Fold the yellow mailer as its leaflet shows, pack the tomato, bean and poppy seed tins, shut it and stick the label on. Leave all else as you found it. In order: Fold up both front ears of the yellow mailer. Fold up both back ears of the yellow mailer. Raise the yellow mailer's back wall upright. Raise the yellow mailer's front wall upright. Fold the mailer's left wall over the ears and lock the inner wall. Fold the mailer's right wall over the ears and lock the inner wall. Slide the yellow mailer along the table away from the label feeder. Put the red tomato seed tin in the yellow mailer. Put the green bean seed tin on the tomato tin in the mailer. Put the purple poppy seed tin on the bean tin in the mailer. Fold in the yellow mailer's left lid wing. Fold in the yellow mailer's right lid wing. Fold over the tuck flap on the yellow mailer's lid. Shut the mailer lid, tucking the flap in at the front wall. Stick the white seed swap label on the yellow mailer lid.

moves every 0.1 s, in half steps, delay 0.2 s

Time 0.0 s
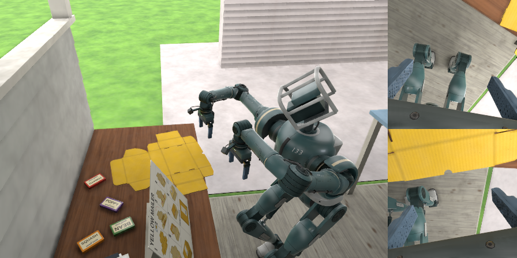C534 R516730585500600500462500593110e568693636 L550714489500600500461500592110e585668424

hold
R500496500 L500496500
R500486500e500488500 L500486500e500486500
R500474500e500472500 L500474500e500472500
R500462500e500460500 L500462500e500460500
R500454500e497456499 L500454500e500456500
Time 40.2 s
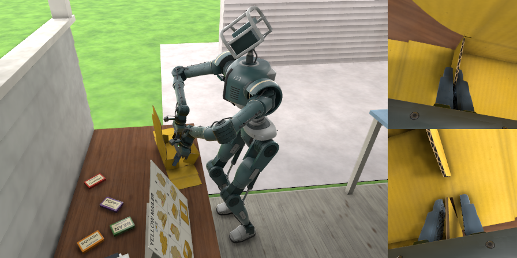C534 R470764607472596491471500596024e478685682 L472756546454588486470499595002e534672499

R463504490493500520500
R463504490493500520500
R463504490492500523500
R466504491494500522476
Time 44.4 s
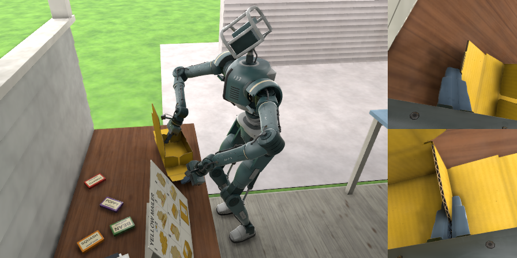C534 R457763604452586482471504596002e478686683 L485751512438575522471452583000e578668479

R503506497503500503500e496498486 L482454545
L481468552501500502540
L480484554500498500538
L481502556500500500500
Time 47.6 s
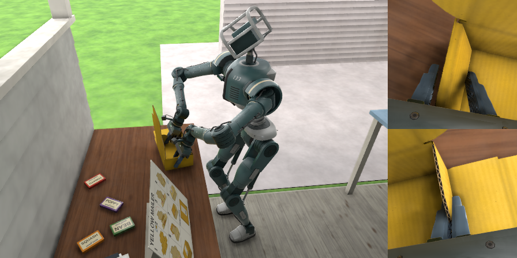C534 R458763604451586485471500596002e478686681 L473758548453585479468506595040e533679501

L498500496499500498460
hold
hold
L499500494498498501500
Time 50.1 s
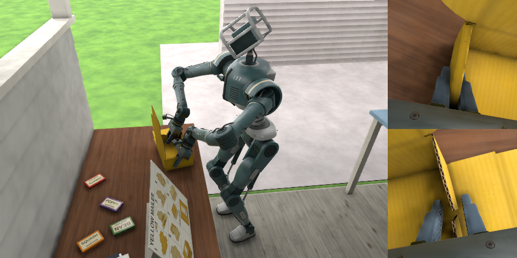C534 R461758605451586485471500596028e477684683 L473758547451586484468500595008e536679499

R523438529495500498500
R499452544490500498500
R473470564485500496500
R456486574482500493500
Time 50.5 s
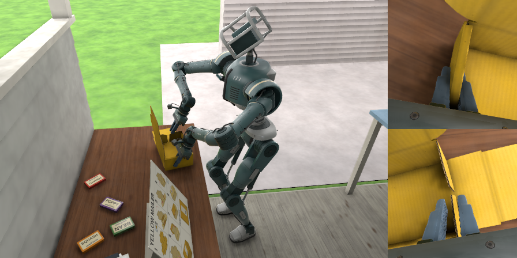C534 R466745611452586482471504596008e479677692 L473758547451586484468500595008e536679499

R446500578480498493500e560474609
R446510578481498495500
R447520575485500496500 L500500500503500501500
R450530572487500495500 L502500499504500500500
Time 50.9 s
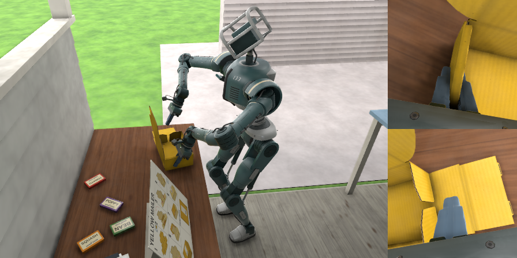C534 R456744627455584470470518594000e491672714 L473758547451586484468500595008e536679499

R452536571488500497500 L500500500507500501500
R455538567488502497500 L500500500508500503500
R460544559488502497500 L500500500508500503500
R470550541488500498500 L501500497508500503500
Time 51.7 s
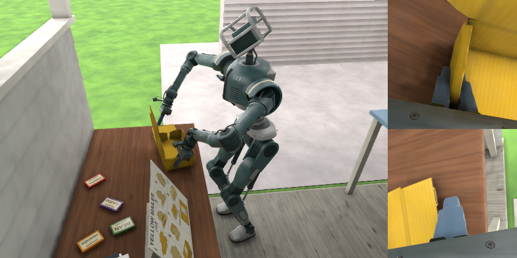C534 R442762647460581457472534590000e499674722 L473758547449585490468492594008e539678496

R510480467485500496500
R509462470475500493500 L500500500500500500500
R508444473477500492500 L499500503497500499500
R512438467485500496500 L501500506497500497500
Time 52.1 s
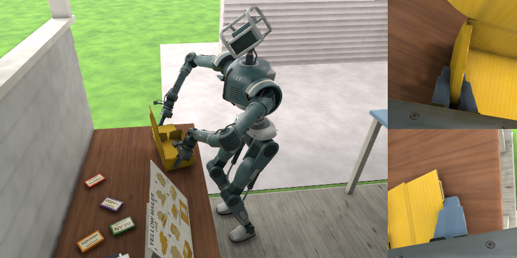C534 R444760641462578450473543586000e498675722 L474758546449585489468493594008e539678496

R513438464490500498500 L499500507497502499500
R514444461495498498530 L499500507497502499500
R514450457 L499500507495500498500
R516458452500500500540 L498500505495502498500
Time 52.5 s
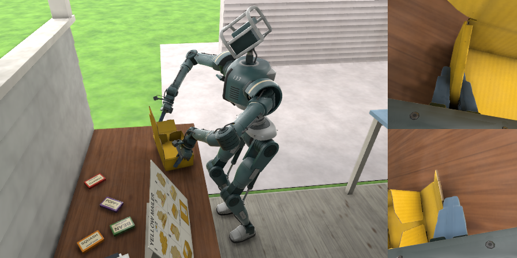C534 R446747635464574444474550583001e499671723 L474758546451586485467497594008e537678498

R518476446500500500540e478502479
R519494442e469506470
R519512442
R515516448
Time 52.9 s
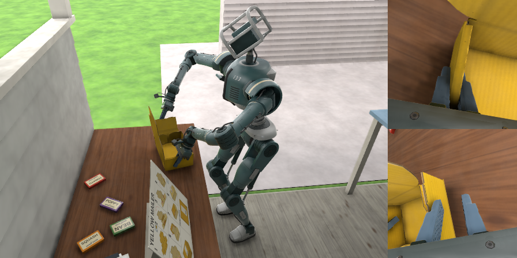C534 R450741624464574443474550582037e495671719 L473758547451586484468499595008e536678499

R515514454
R516512456
R514512457
R514512457
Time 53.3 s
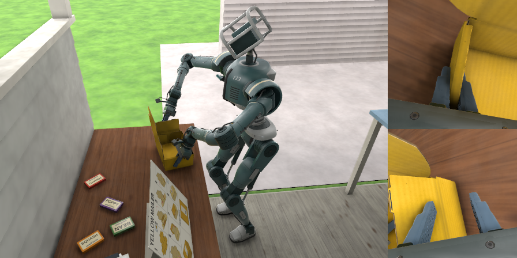C534 R453744614464574443474550582050e490676713 L473758547451586484468499595008e536679499

R512514458
R514514457503498501500
R513516460510498502500
R514520466517498504500
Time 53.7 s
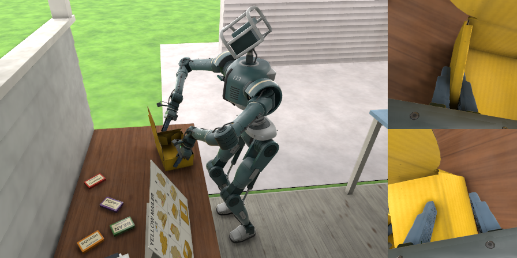C534 R455747606463574444474550583050e487680706 L473758546451586484467500595008e536678499

R508524477525500507500e472504445
R504522489530500509500
R503522497524500505500
hold
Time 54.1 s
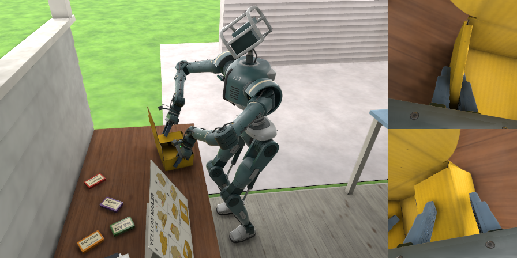C534 R457748601459579455472536589050e482681697 L473758547451586483467500595008e536678499

hold
R502514499 L498500505500500500509
R502504499506498498500 L497500503497500499500
R502494499 L495504498485500496500
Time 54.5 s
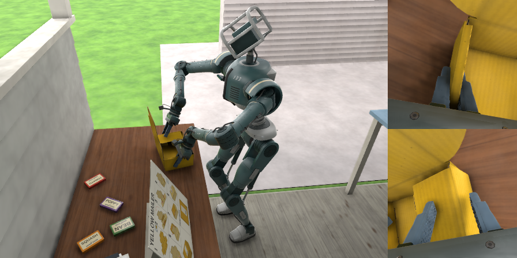C534 R457748601458580458472533590050e481681696 L473758547451586483467500595009e536678499

R500486500 L492510492472500490509
R499488503 L496520491475498491509
L500532489482496493509
L502544490484496494509
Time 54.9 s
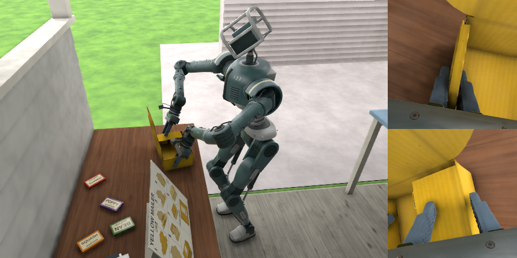C534 R457745601459581459471531591050e481679695 L472758547453585477469508595013e533678502

L502554490487498495509e481520526
L503552492489498494509e484518522
L503542492
L501522493494496496509
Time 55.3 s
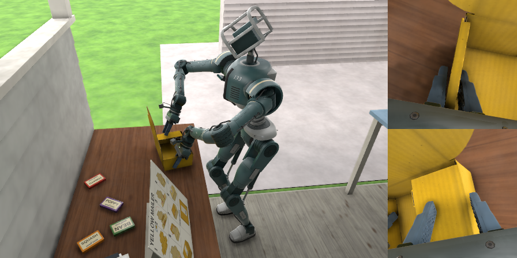C534 R457745601459581459471531591050e481679695 L472760546453585474469511594016e531679503

L502502495497496499500
L498494496509496505500
L497492499521498508500
L498494501518500507497
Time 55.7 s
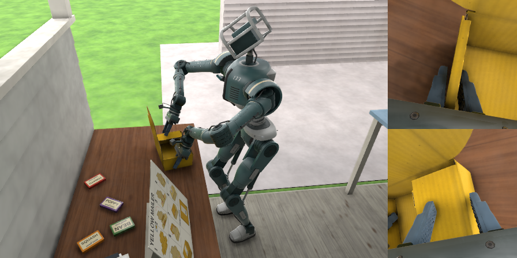C534 R457746601459582459471531591050e481679696 L472760546454586477468509594016e532679502

L498498501509500505496
hold
L502500499498500501497
hold
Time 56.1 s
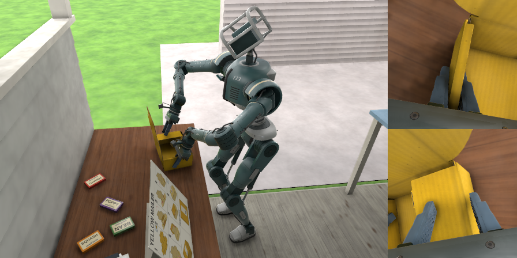C534 R457745601459581459471531591050e481679696 L472759546451586484467499595011e536679499

hold
R500500500 L499502498492500497500
L496506495485500496500
L495508493480500493496
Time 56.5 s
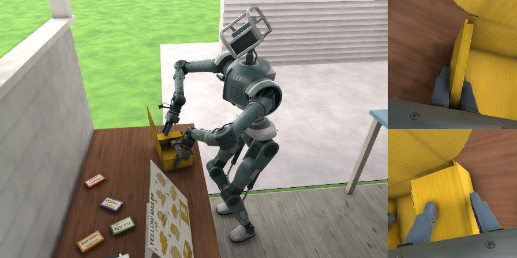C534 R457745601459581459471531591050e481679696 L472759546451586482468501595009e535679500

L495512493477498492509
L500522489475496491500
L499530494480496493509
L503540492484498494509
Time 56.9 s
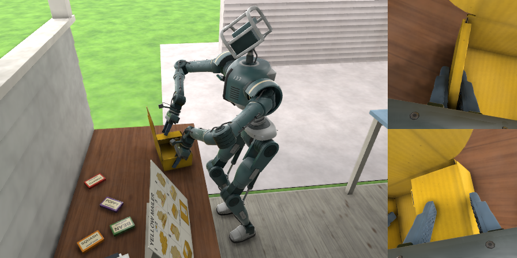C534 R457745601459581459471531591050e481679696 L471759546453585477469508595013e533679502

L503548492487498495509
L503546492489498494509
L504544494491496493509
hold
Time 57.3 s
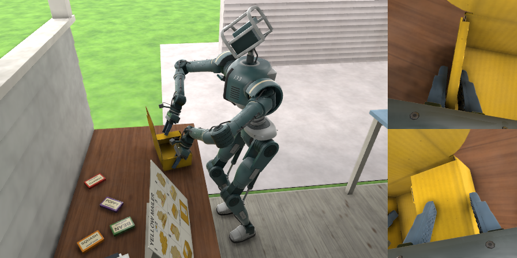C534 R457745601459581459471531591050e481679696 L471760546453585475469511594016e532680503

L502540495492496497509
hold
hold
hold
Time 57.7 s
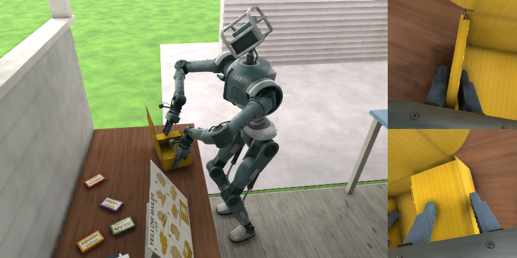C534 R457745601459581459471531591050e481679696 L472761546455585475469512594016e531680504

hold
hold
hold
hold
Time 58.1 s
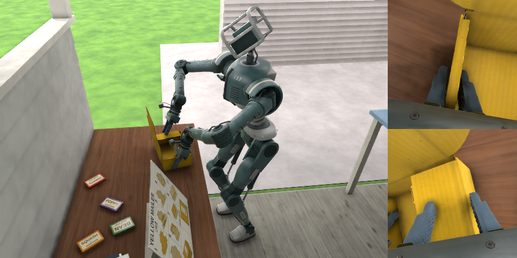C534 R457745601459581459471531591050e481679696 L472761546455585475469512594016e531680504

hold
R493486503508498499500 L501518493e488504514
R492466508518496497497 L501504493
R493454509524494496496 L499500494
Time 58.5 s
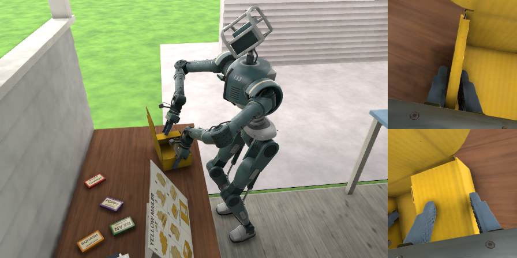C534 R457744601459582460471529591050e480678695 L472761546455586475469512594016e531680504

R498450510524494496500
R502448510524496496500
R505446511525496493500 L498502496
R507444512527498493500
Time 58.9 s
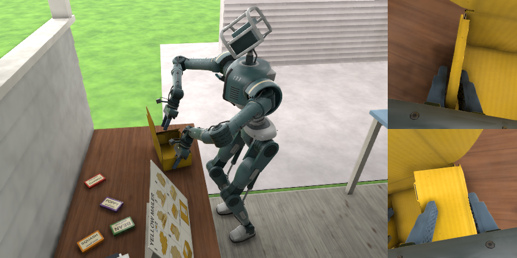C534 R456734603463589474468514594046e478669692 L472760546455586474469512594016e531679504

R507448510525498493500e491454469
R503466507515500496500e494466476
hold
R501500502502500499500
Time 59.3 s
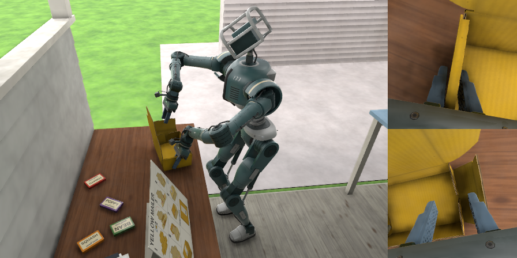C534 R457723605467594488467500594046e476660687 L472760546455586474469513594016e531679504

R500504500
hold
hold
L501514497
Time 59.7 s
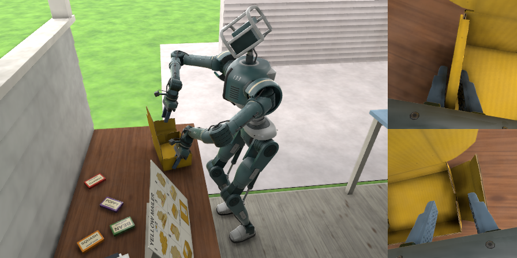C534 R458723605468594489467500594046e476660686 L472760546455586474469513594016e531679504

L501524497
L501534497492498501500
L501542497
L501544497492498501509
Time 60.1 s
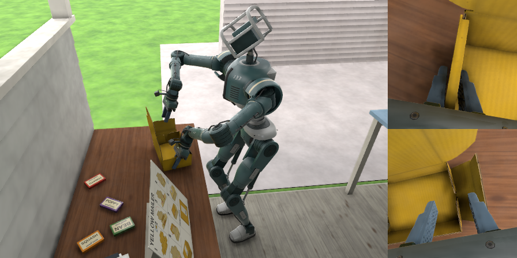C534 R458723606467594489467500594046e476660686 L471761546456586474469512594017e531679504

hold
hold
hold
hold
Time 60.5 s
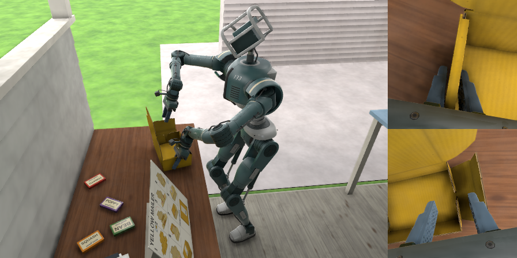C534 R458723606467594489467500594046e476660686 L471761546455586474469513594017e531680504

hold
hold
hold
hold
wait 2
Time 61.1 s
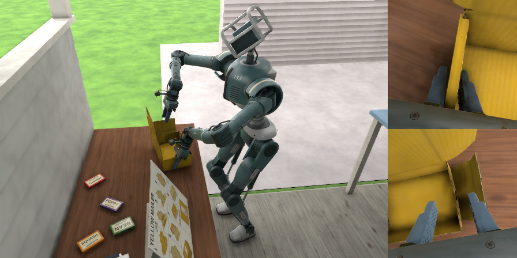C534 R458723606467594489467500594046e476660686 L471761546455586474469513594017e531680504

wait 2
R495538498501500497497 L501530497
R491572495502500495500 L501520497
R491588495501500493497 L501508497
R494582496500500496500 L501500497
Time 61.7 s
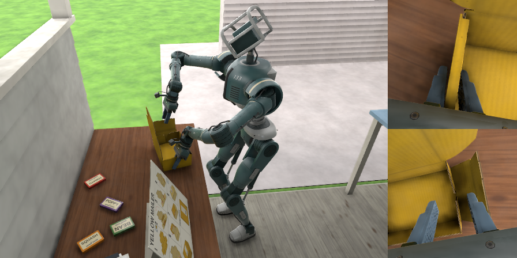C534 R457730605469595490467500595043e475664685 L471761546456586474469513594017e531680504

R498576496500498496497 L501498497
R498568496e499526487
R497564499500500500497 Le491498508
R498558501
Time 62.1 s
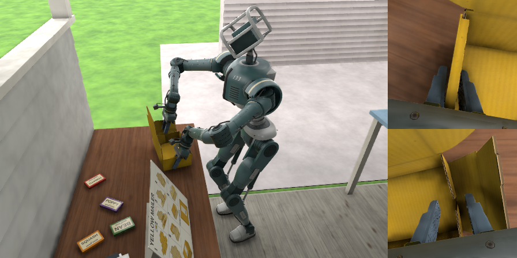C534 R457746605472596490467500594037e475672682 L472760546455585473469513594017e531680504

R500558500500500500497
R500558500
R502538499499500498497
R500514500
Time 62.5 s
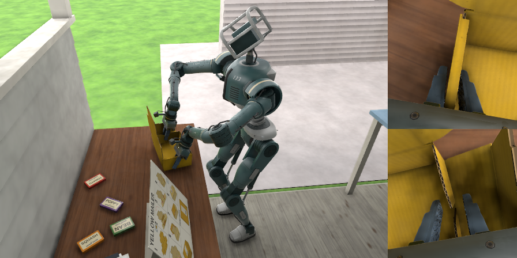C534 R456758605472596491467500594031e475677680 L472760546455585473469513594017e531679504

R499502498500500500497
R498500501
hold
R498500501498500501497
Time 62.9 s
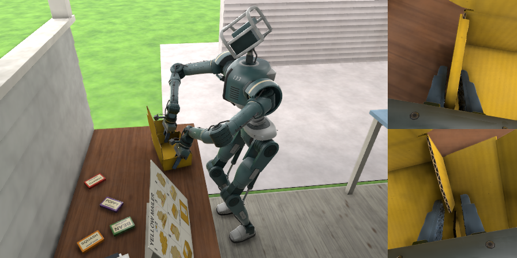C534 R457760604473596490466500594025e476679680 L472760546455585473469513594017e531679504

hold
R500500500500500500497
hold
R500500500500500500497
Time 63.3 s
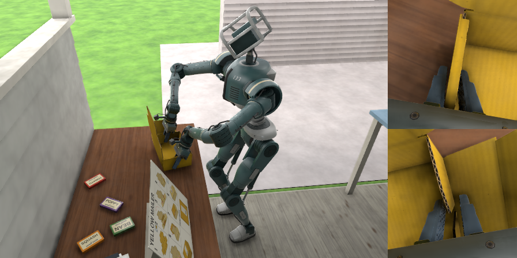C534 R456760605472596490466500594019e476679680 L472760546455585473469513594017e531679504

R500502500
R500502500500500500497
hold
R500500500500500500497
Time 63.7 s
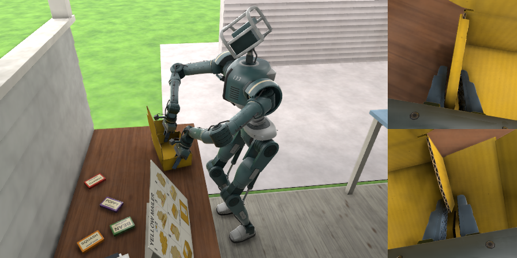C534 R457760605472596490466500594013e476679680 L472760546455585473469513594017e531679504

hold
R500500500500500500497
hold
R500502500500500500497
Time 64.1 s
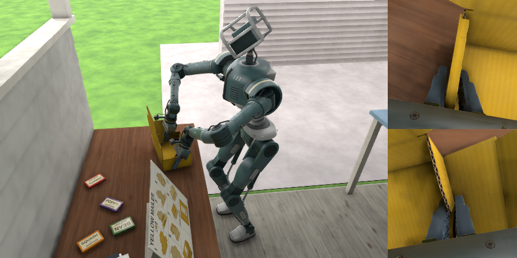C534 R457760605472596490466500594005e476679680 L472760546455585473469513594017e531679504

hold
hold
hold
R500504500
R499508498500502500508
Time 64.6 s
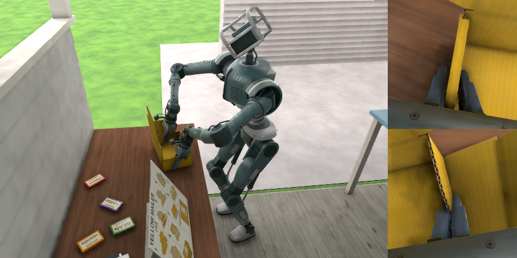C534 R457760605472596490466500594002e476679680 L472760546455585473469513594017e531679504

R499512498
R500516500
R500520500498500501508
R500524500
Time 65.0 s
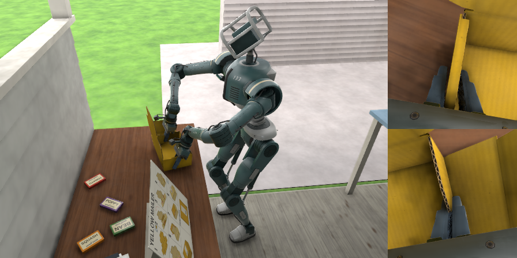C534 R457760604473596491467500594003e476679679 L472761546457586473468513594017e531679504

R501526502500500500500
R499524503500500500508
hold
hold
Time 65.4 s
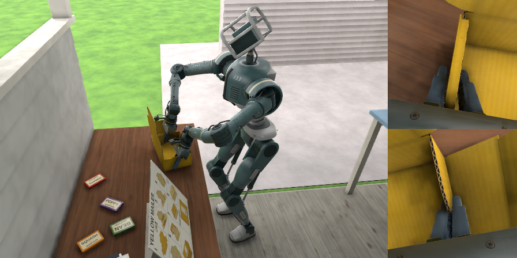C534 R457761604472595490467500594003e476680679 L472761546456586473468513594017e531679504

R501516502
L497506497
L497518497
L497526497
L497538497
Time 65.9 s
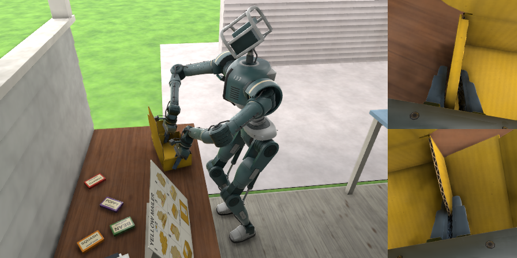C534 R457762604471595490467500594003e476680679 L472761546456586473469513594017e531679504

L498544496
L499544498494498501509
hold
hold
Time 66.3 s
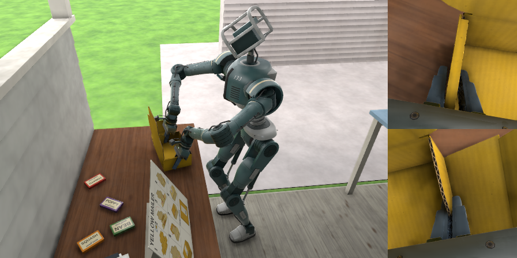C534 R457762604471595490467500594003e476680678 L472761546455585473469513594017e531680504

hold
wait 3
R501516502501500497525 L497524497
R501510502 L497508497
R500478504498500501500 L497506497
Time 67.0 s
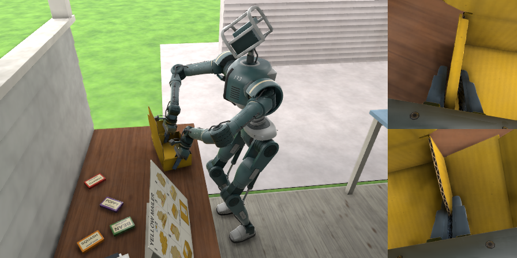C534 R457762604471595490467500594003e476680678 L472761546456586473469513594017e531680504

R495430504498500505500e496458521
R498408505496498506500e496446521
R494412507496498506500 L497506499
R483420521488500507500
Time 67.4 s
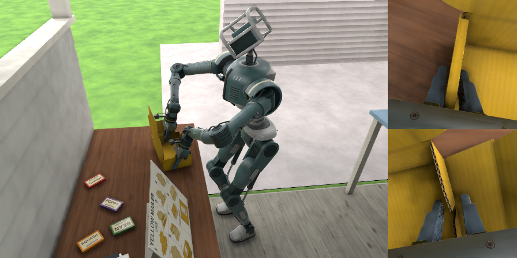C534 R456753605470595490467500594028e475674682 L472761546456586473469513594017e531680504

R474428535477502508500
R464436548469502509500
R459446552465502509500
R459460561464504507500
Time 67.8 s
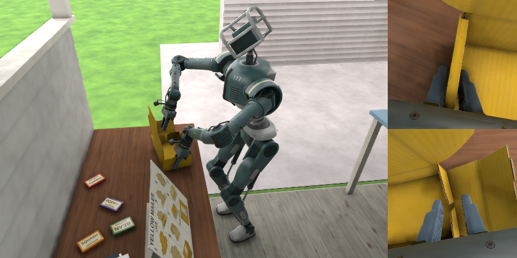C534 R453736610465591479467509594028e480668698 L472761546456586473469514594017e531680504

R462474569467502503500
R464492574471502497500e565498579
R467510575475500493500e558496564
R474530561477500492500e542502541
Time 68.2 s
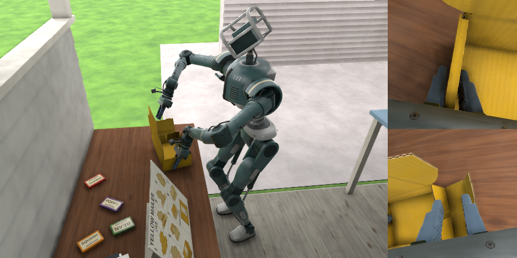C534 R444729623461582458467530589028e493668718 L472761546456586473469514594017e531680504

R481544543480500493500
R492554517484502494500
R501558493489500496503
R513540464493500499500
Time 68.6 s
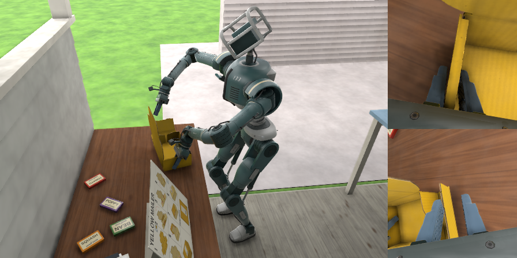C534 R440735635465576446470546584028e499669724 L472761546456586473469514594017e531680504

R518514446497500499519
R521500439
R521504443
R521510447
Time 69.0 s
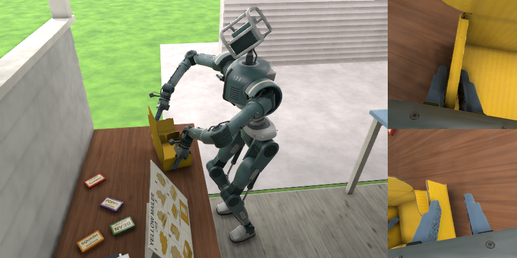C534 R443741627466574442470550581044e495673719 L472761546456586473469514594017e531680504

R519512448
R518514451
R515514454
R516514456
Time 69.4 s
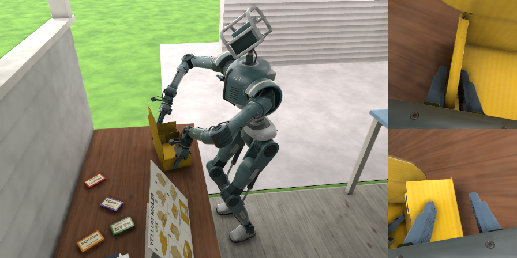C534 R447743616466574442471550582050e491677713 L472761546456586473469514594017e531680504

R515514459e482516469
R516514461e483512470
R514516461
R514518466507498501500
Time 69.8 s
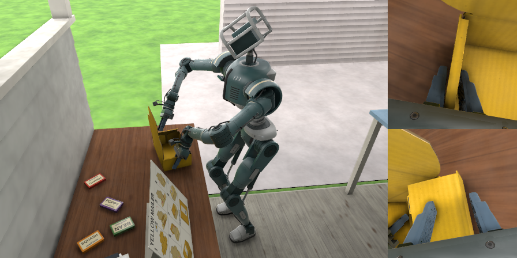C534 R450746607465574442471550581050e487681707 L472761546456586473469514594017e531680504

R510520472517498504500
R507522480527500508500
R504522489531500511500
R501514497521500508500
